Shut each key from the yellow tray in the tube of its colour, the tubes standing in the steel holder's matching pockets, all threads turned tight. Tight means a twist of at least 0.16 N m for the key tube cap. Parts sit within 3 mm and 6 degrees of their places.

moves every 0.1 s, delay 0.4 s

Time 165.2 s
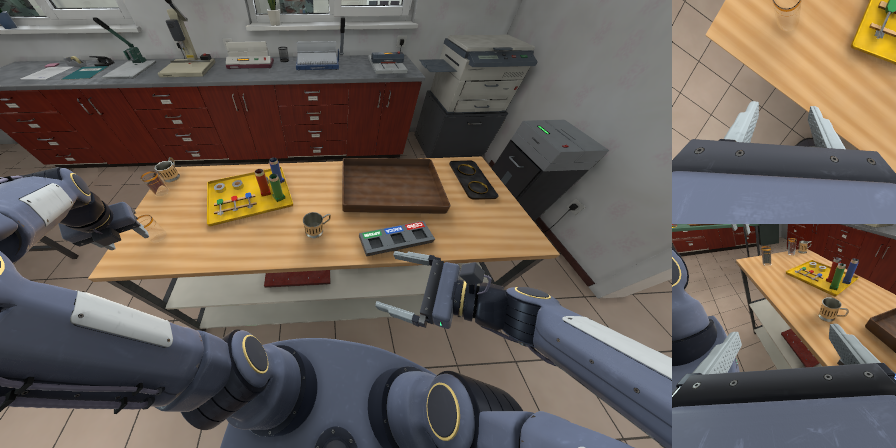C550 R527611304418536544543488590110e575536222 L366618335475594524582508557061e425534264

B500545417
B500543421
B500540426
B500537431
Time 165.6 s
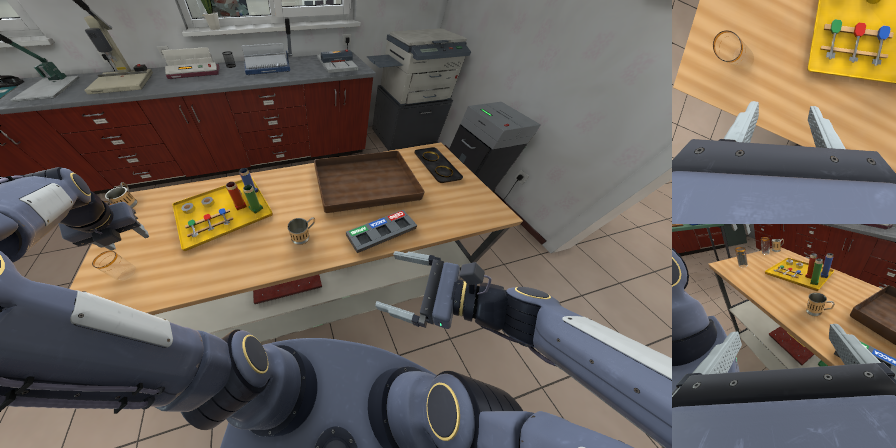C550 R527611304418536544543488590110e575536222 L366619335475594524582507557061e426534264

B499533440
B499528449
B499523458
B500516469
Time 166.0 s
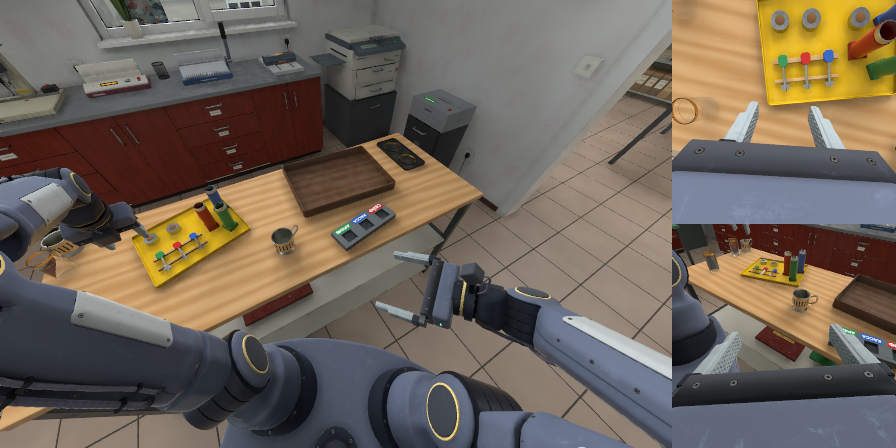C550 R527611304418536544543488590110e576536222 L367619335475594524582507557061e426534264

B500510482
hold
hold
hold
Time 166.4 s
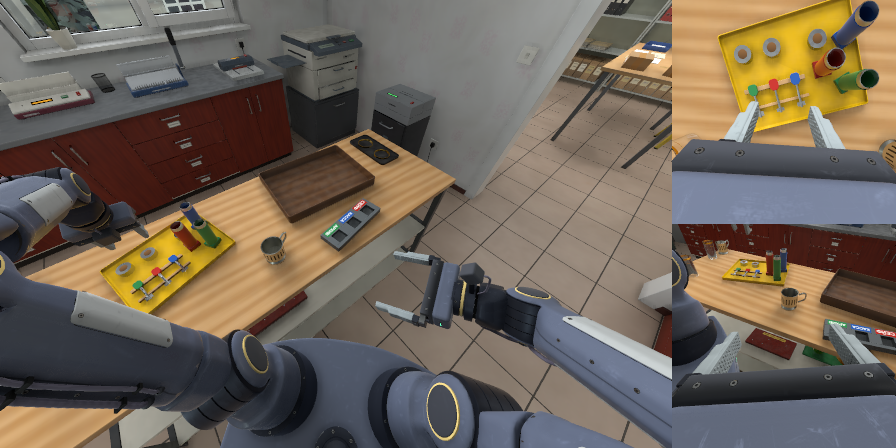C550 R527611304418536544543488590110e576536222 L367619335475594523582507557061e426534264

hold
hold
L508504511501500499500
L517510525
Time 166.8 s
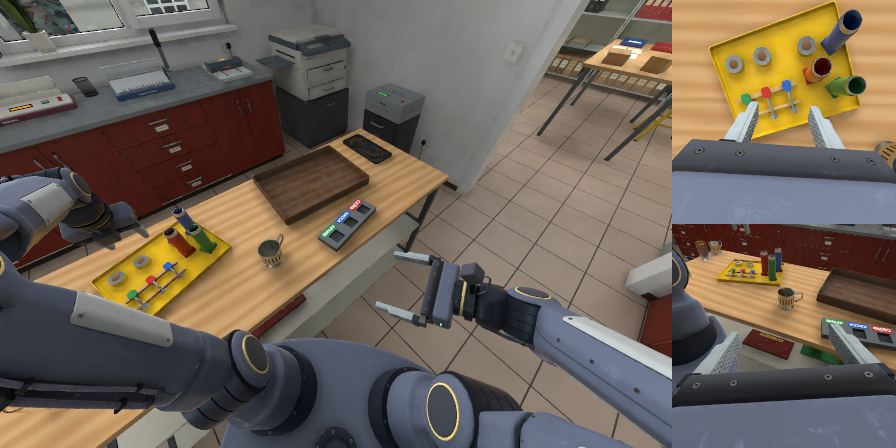C550 R527611304418536544543488590110e576536222 L367619335475594523582508557061e426534263

L526517539501501498500
L530521545502501497500
L532524548503501497500
L530525544503501498500
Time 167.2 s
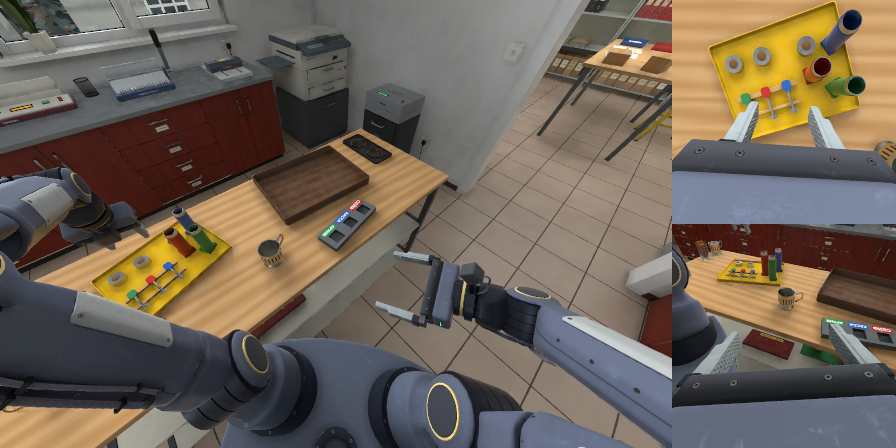C550 R527611304418536544543488590110e576536222 L367619336475594524582507557061e425534264

L521525531502500498500
L513523518
L505515506501500499500
hold
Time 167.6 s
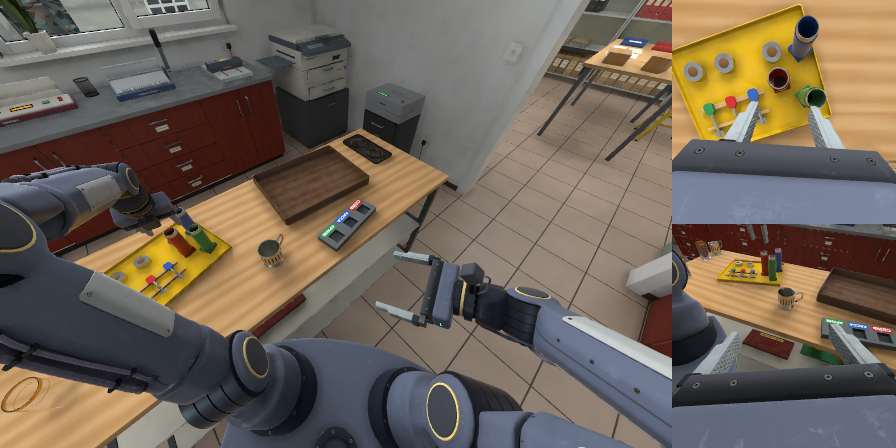C550 R527611304418536544543488590110e575536222 L379628353479594526583503556061e421536275

hold
hold
L500508500
L500517501
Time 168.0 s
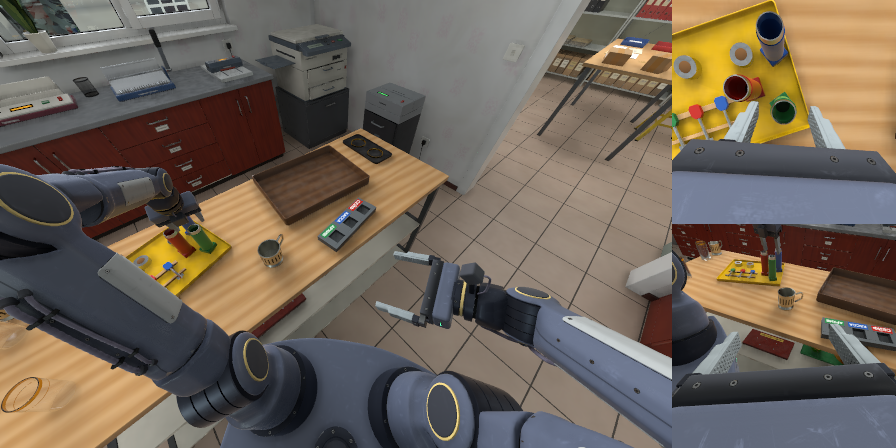C550 R527611304418536544543488590110e575536222 L385637363481594528583500556061e419540284

L500521500
L499518500
L500516499
L500514499
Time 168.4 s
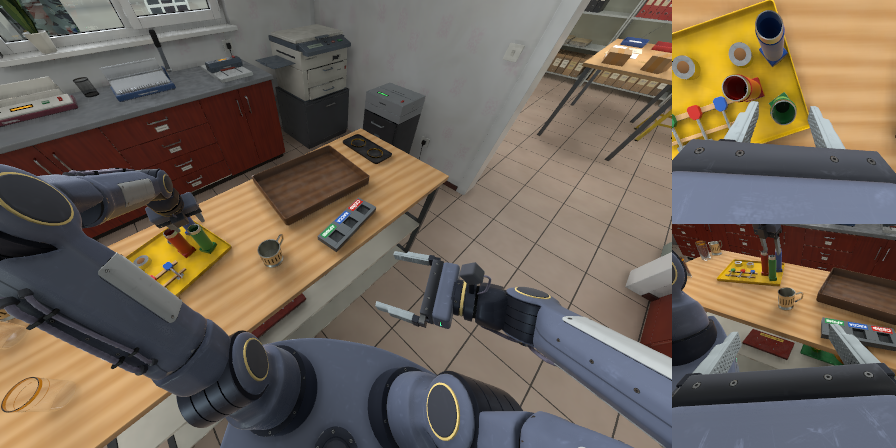C550 R527611304418536544543488590110e575536222 L385638363481594528583500556061e418540284

L501508499
hold
hold
hold
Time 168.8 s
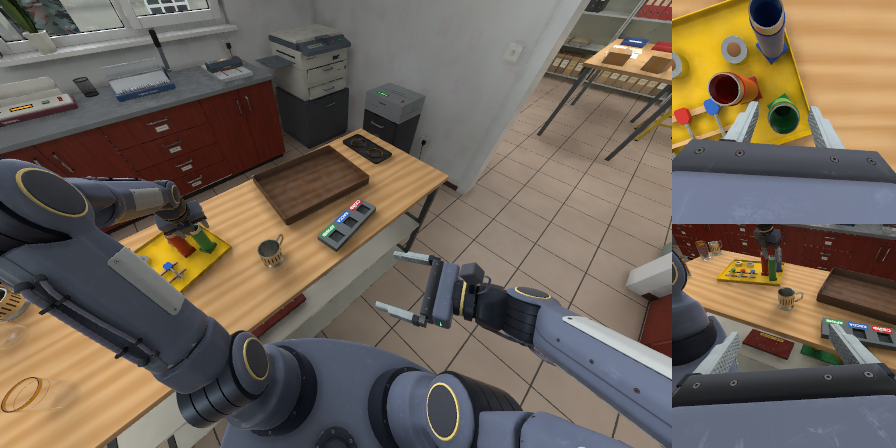C550 R527611304418536544543488590110e576536222 L385646363481594528583500556061e417542289

hold
L500499499500500500460
L500499499500500500460
L500499499500500500460
hold
L500499499501500500460
L500499500501500500462
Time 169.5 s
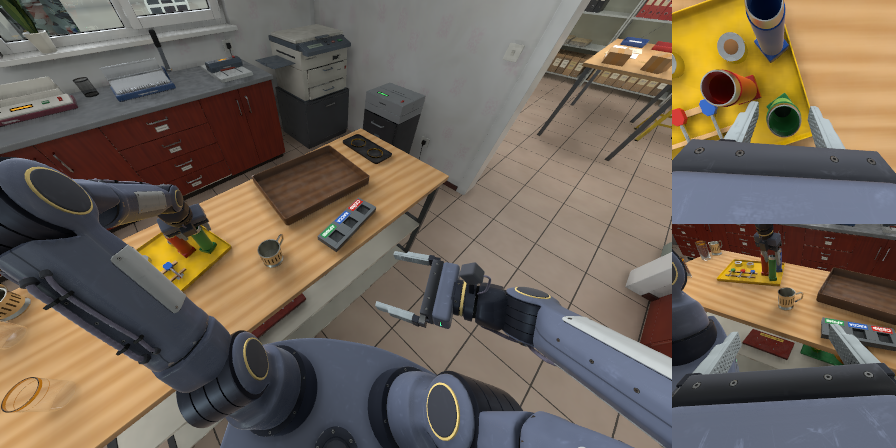C550 R527611304418536544543488590110e575536222 L385649363481594528583500556061e417543290

L501497500
L501485500500501500500
L501470499
L503454499500503500500
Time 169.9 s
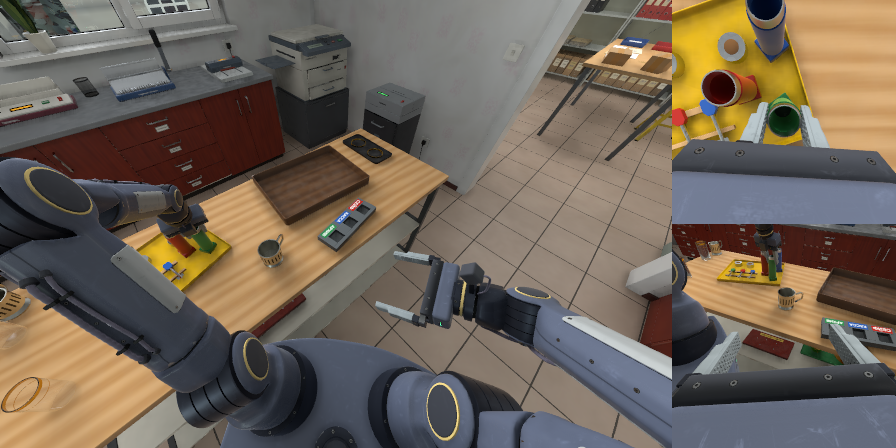C550 R527611304418536544543488590110e575536222 L385649363481594528583500556038e417543290

L510446500500504500500
L525446502500505500500
L541457503500505500500
L552466504500505500500
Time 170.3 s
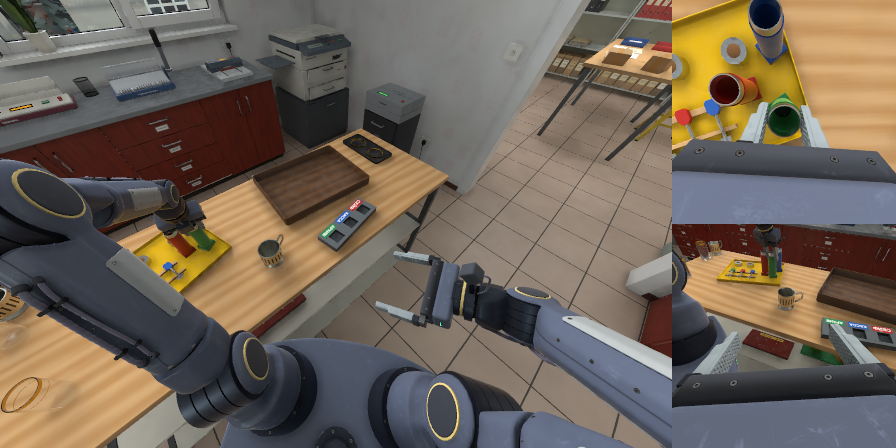C550 R527611304418536544543488590110e576536222 L385643363481594529583500555038e418541287

L556473504500504500500
L558477505500504500500
L560479505500505500500
L562482505500505500500
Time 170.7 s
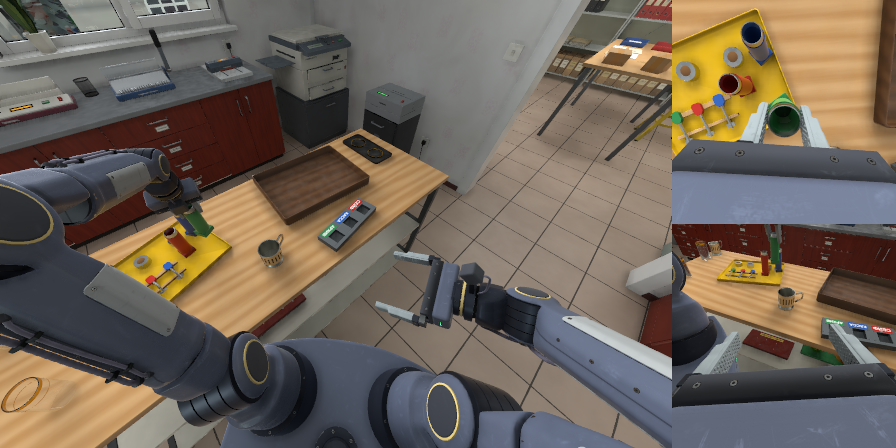C550 R527611304418536544543488590110e576536222 L394623364483594530587500550038e422536277

L562486504500505500500
L562491505500504499500
L564495505500505499500
L563500505500505500500
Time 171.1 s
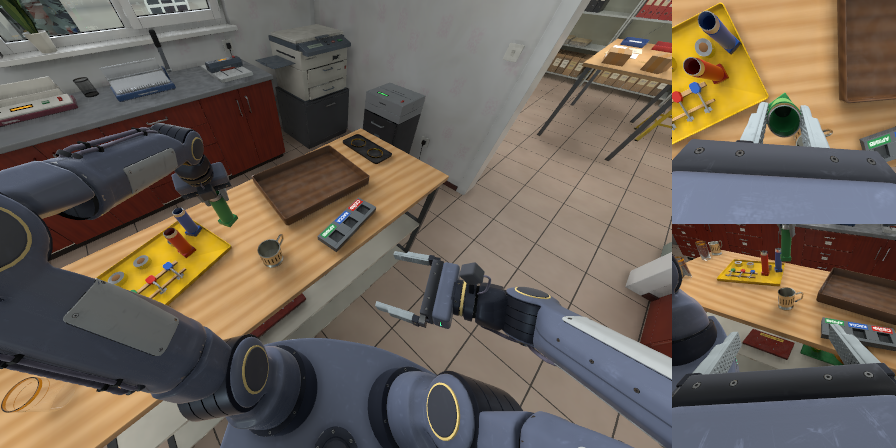C550 R527611304418536544543488590110e575536222 L418613366485594531590500544038e424535273

L564503505500505500500
L563508505500504499500
L562511505500504499500
L560515504500505500500e519508533
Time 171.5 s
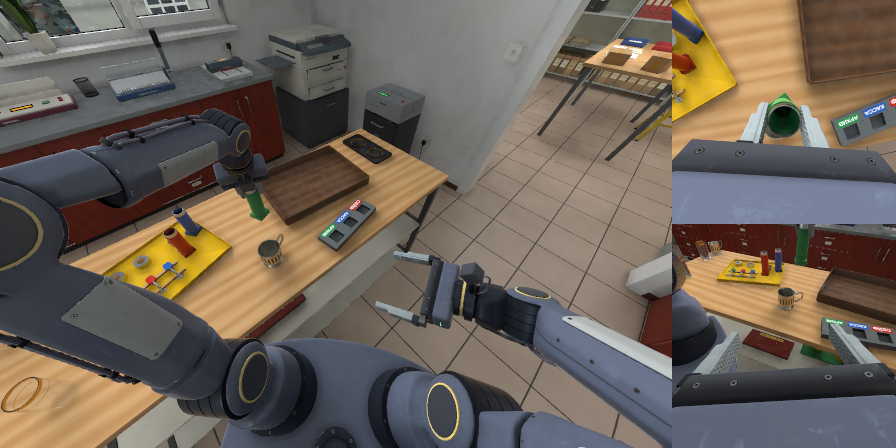C550 R527611304418536544543488590110e575536222 L444609368487594531592500538038e426535278

L557518504500505500500
L553523504501505499500
L548527503501505499500
L538535502500505500500
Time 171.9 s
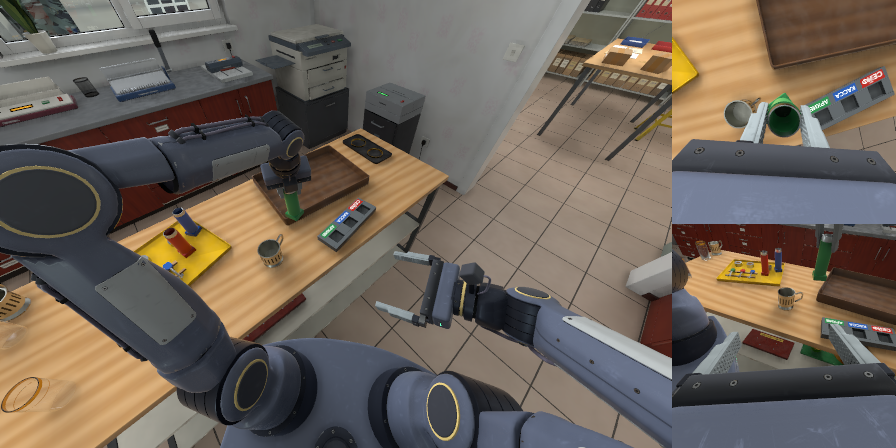C550 R527611304418536544543488590110e575536222 L470612371489594532595500533038e432537290

L527540502500504500500
L513538501500503500500
L504529499501503499500
L499516498
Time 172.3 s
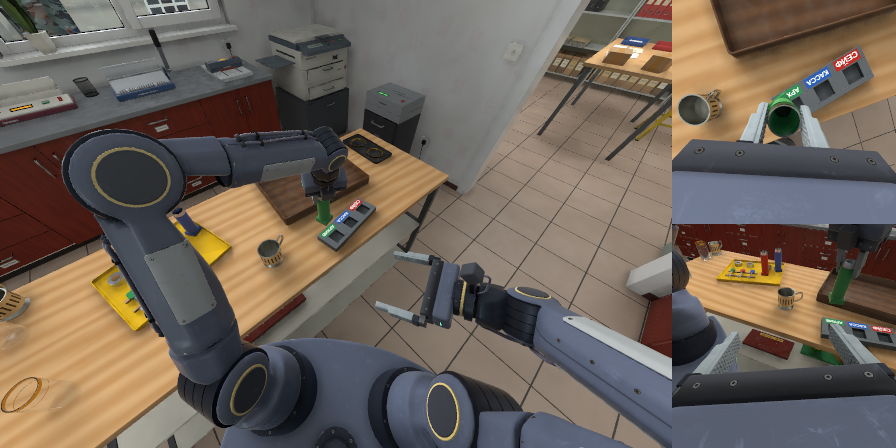C550 R527611304418536544543488590110e575536222 L492621372491594533597500526038e442541303

hold
L499499499
hold
hold
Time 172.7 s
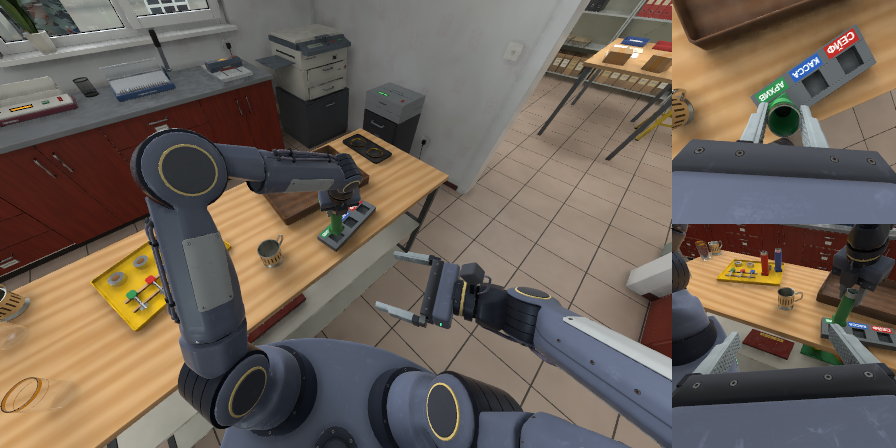C550 R527611304418536544543488590110e575536221 L500637373493594533598500521038e449545311

hold
hold
L499499499
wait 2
L499506499500502501500
L500513499500503501500
L500516499
L500512499500501500500
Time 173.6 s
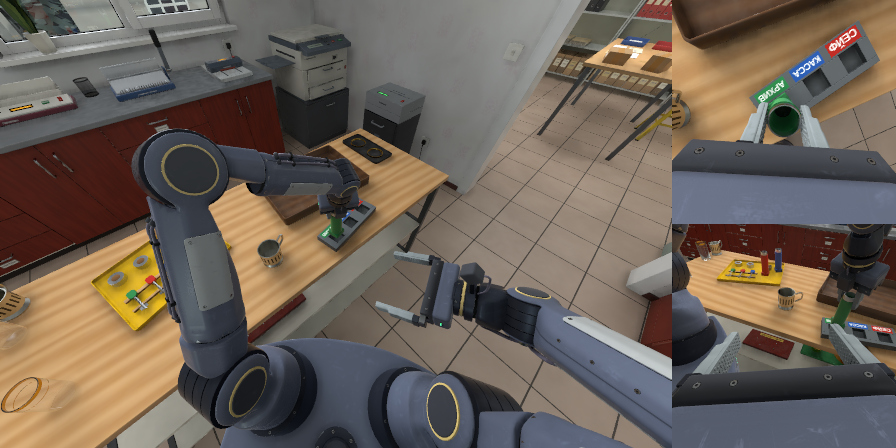C550 R527611304418536544543488590110e575536222 L499638373493594534598500520038e449545311

L499510499
L499510499
L499507500500500500500
L499502500
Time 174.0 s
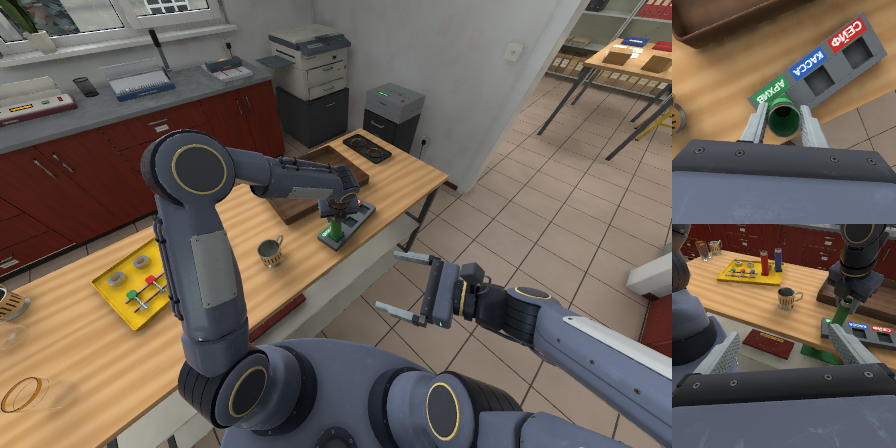C550 R527611304418536544543488590110e575536222 L499643373493594534598501518038e450546313

hold
hold
L499500499500500500524
hold
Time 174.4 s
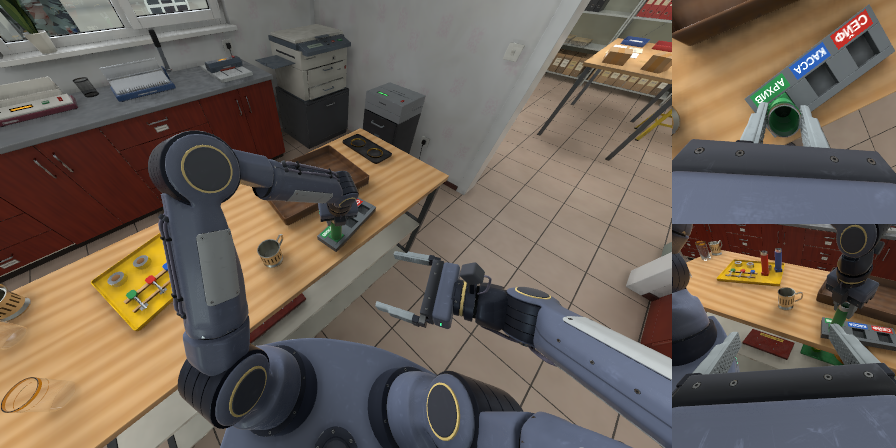C550 R527611304418536544543488590110e575536222 L499647373494594533598500517038e451548314

hold
hold
hold
hold
L500491499
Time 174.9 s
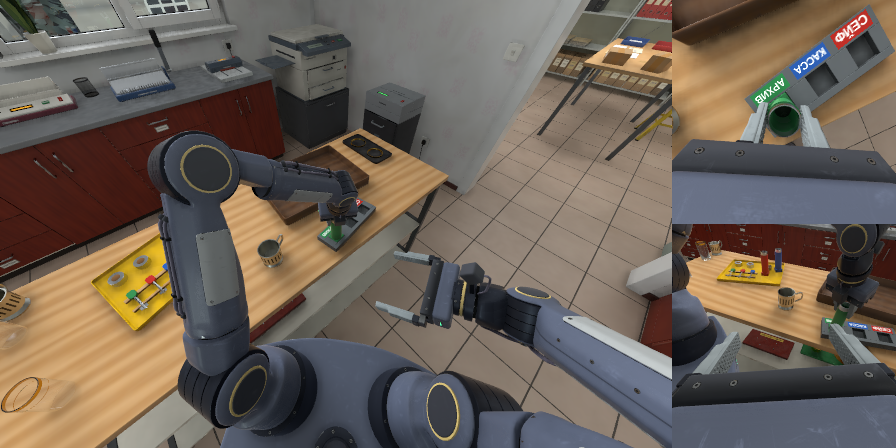C550 R527611304418536544543488590110e575536222 L499647373494594533598500517039e451548314

L499477500500498500500
L488468499500495499500
L469469496501490498500e475487479
L450475494502488497500
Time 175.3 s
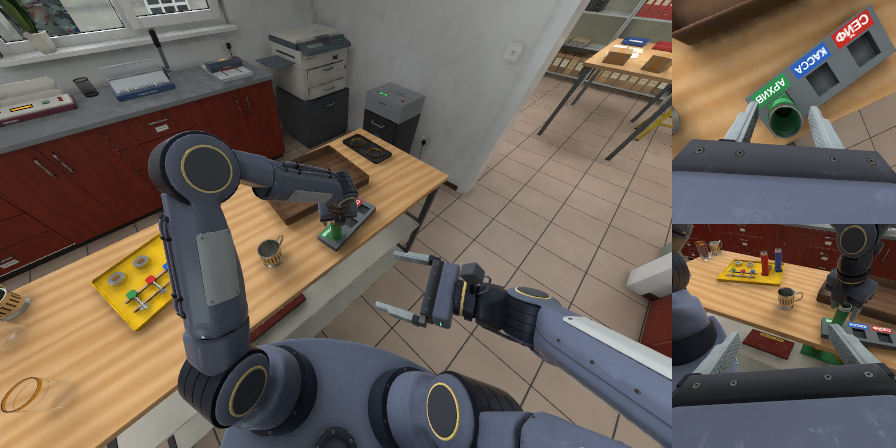C550 R527611304418536544543488590110e575536222 L499647373494594533598500517062e451548314

L440481493502487496500
L438487494502488495500
L436490494503488495500
L435492493502488496500
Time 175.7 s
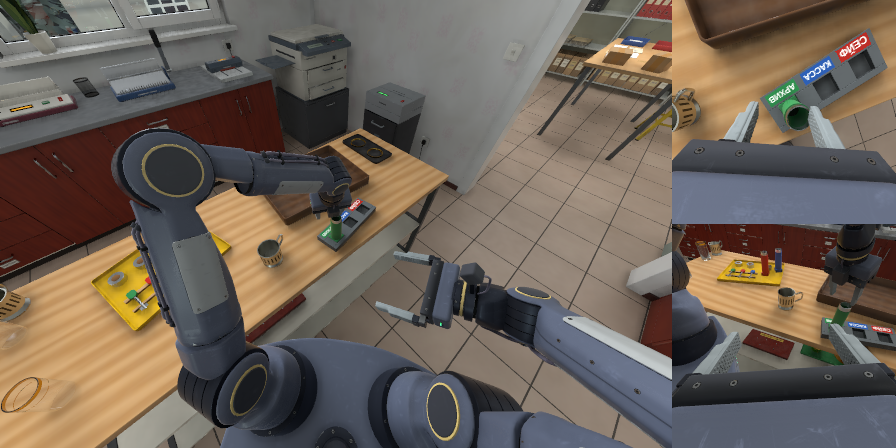C550 R527611304418536544543488590110e575536222 L491635372492594533596498527062e445544309

L437492492502488496500
L436493492501488497500
L436495492500488498500
L436496493499488499500
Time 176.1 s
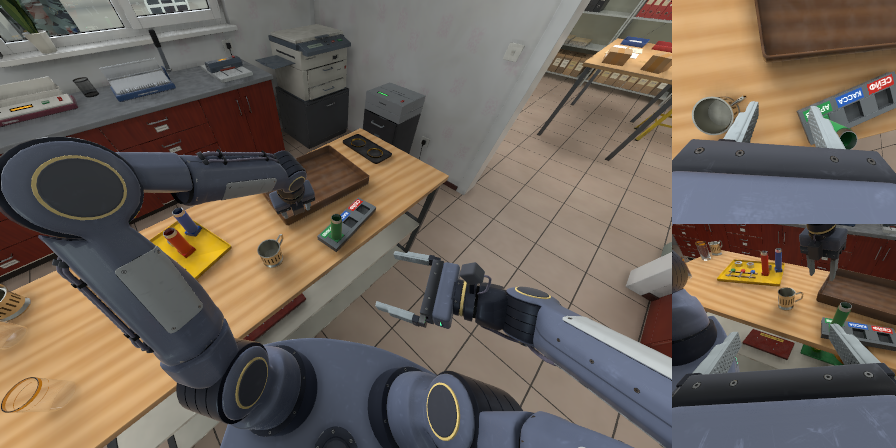C550 R527611304418536544543488590110e575536222 L466630370493593536590490543062e432538294

L435497493499488499500
L436499492498488500500
L435500491497487501500
L436501491496487502500
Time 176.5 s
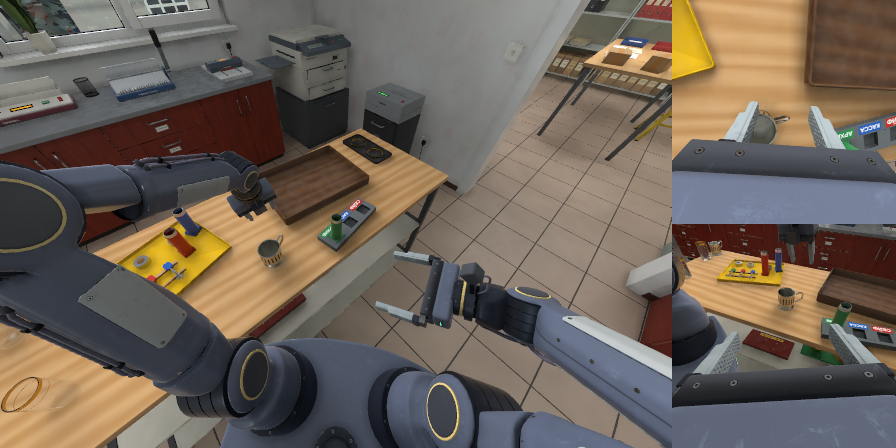C550 R527611304418536544543488590110e575536222 L439628367491593535581486557062e425536281

L434502491496486503500
L436503491496487504500
L437504491496487504500
L438505491497487504500
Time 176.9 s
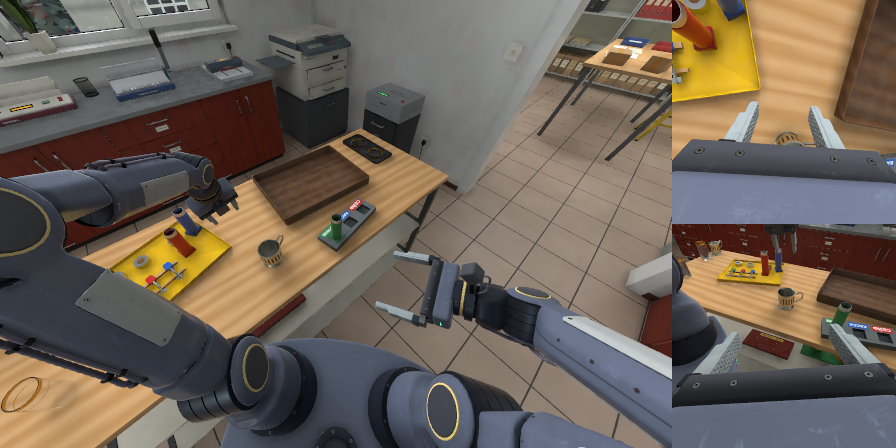C550 R527611304418536544543488590110e575536222 L412628364485594530569488571062e423536277

L440508492497486505500
L451511493498488504500
L468516495499491503500
L484514497500494502500e493506508
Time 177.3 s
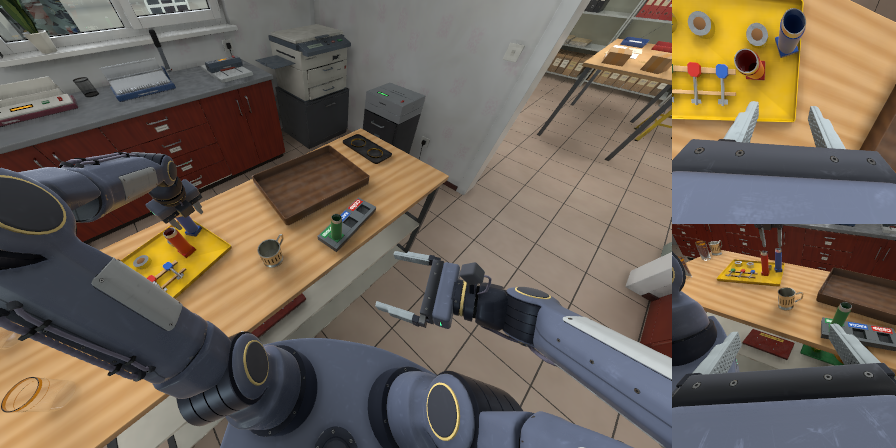C550 R527611304418536544543488590110e575536222 L386629361476595520555496583062e421538281

L495507498
hold
hold
hold
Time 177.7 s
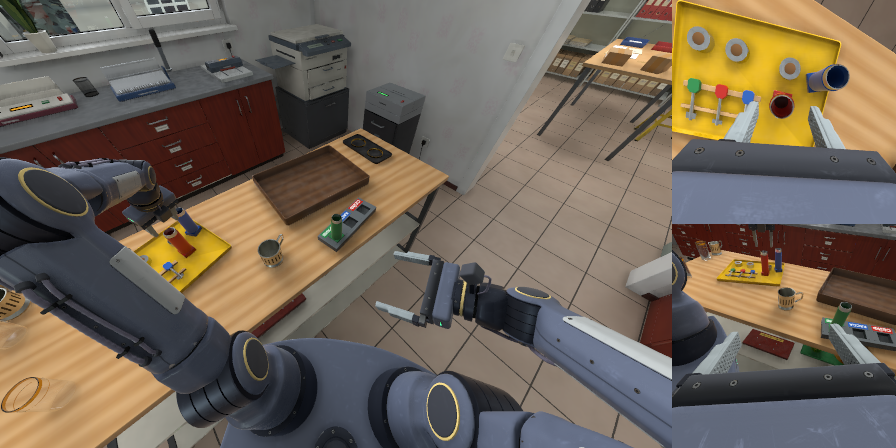C550 R527611304418536544543488590110e576536222 L368635358469594514542500591062e417542288

hold
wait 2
L501499500
hold
hold
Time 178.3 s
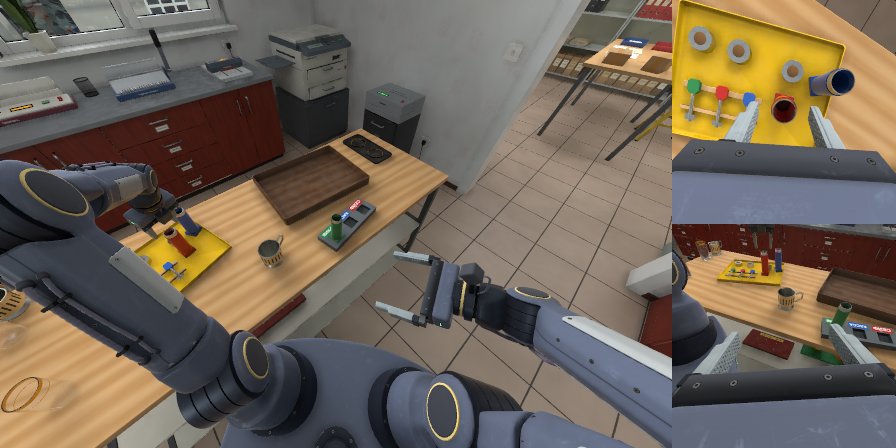C550 R527611304418536544543488590110e576536222 L367636358469594513540500592062e416543289

hold
L501509499
L501518499
L500522499
L500519499
L500518499
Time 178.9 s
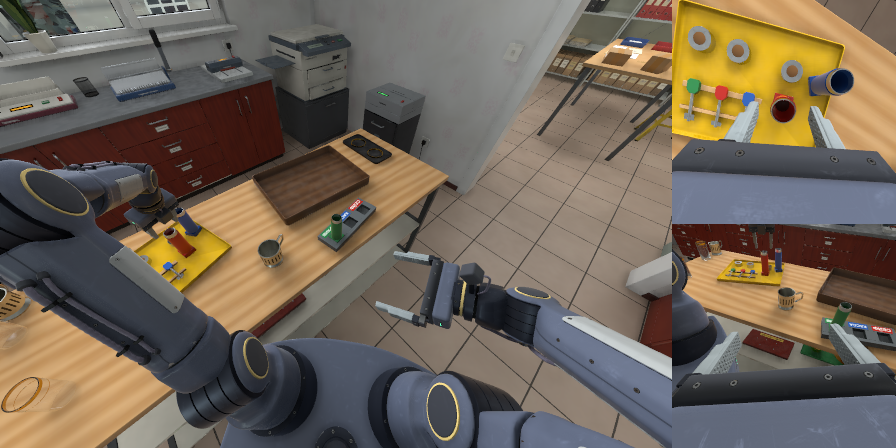C550 R527611304418536544543488590110e576536222 L367636358469594513540500592062e416543289

L501515499
L500509499
hold
hold
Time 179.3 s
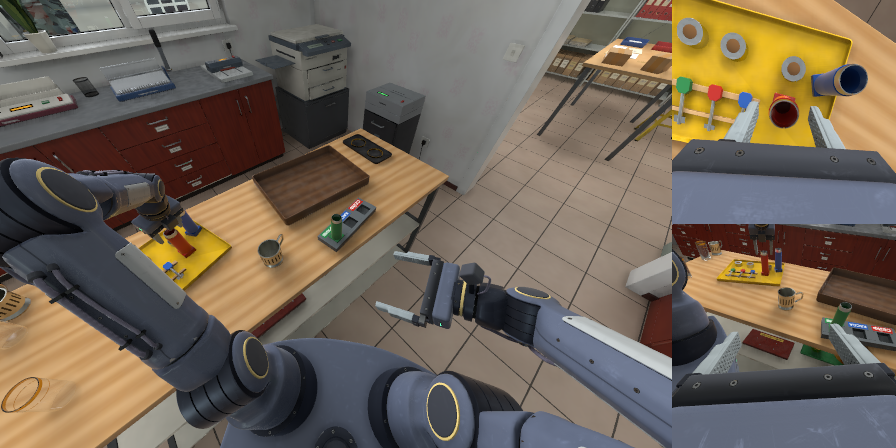C550 R527611304418536544543488590110e576536222 L367644358469594513540500592062e415545293

hold
L501499500501500500460
L501499500501500500460
L501499499500500500460
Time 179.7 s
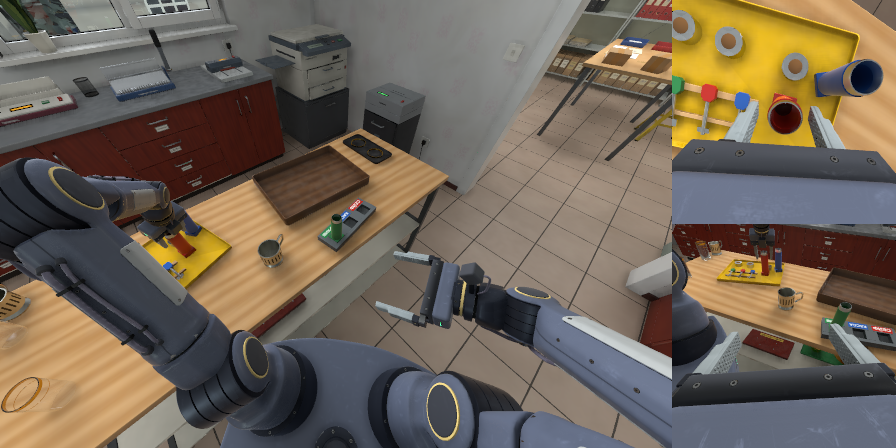C550 R527611304418536544543488590110e576536222 L367649358469594513540500592062e414546295

hold
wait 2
L500499499500500500460
L500499499500500500460
L500499499500500500490
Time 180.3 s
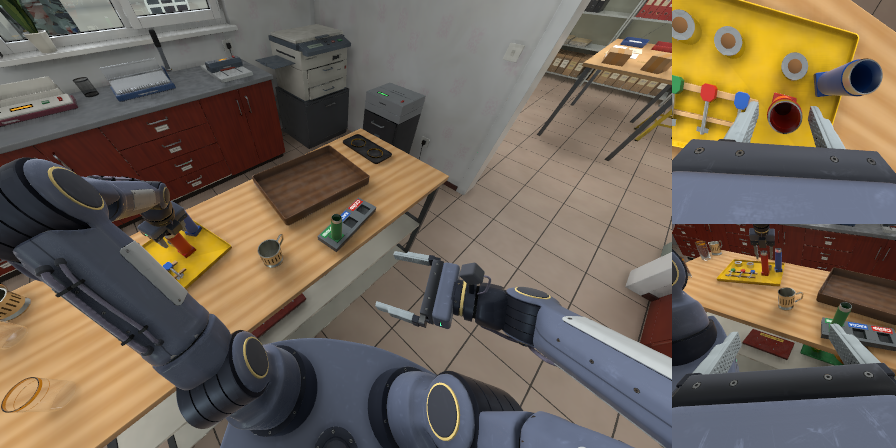C550 R527611304418536544543488590110e576536222 L368649358469594514540500592062e414546295

L500499499500500500490
L501491499500500500490
L501477499500502500500
L504460501500506499500
L509446502499512497500
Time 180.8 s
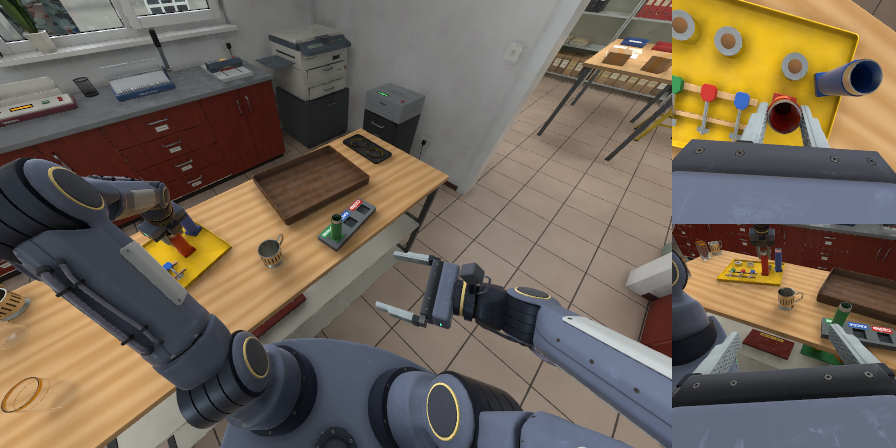C550 R527611304418536544543488590110e576536222 L367649358469594514540500592038e414546294

L522446506498515496500
L538453512498517496500
L552465517498518498500
L558473518498517498500
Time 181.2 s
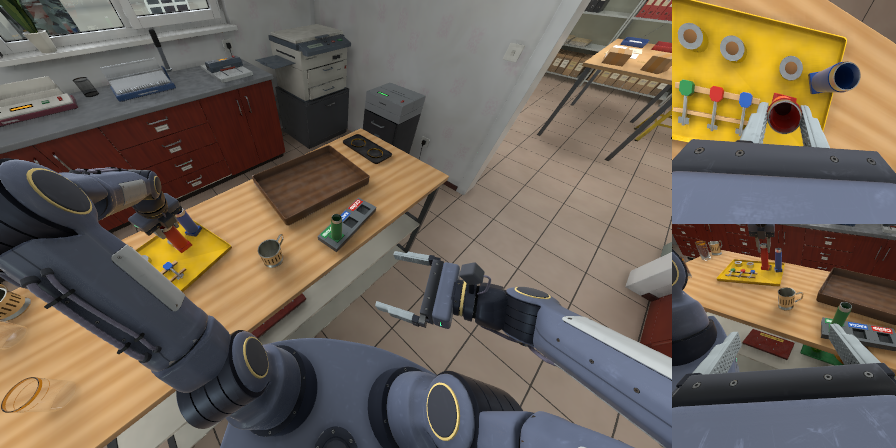C550 R527611304418536544543488590110e576536222 L369638359471594515545500589038e416544290

L560477518498516498500
L560480519498516498500
L561483519499516499500
L562486519499515499500
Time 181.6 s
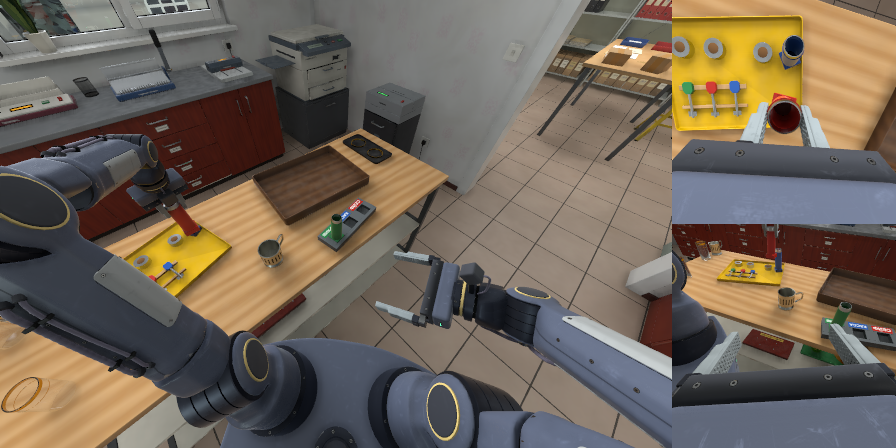C550 R527611304418536544543488590110e576536222 L385620364479596518566500575038e419539283

L563487519500515499500
L563489519500516499500
L563492518500516499500
L564495518500516499500e508507523
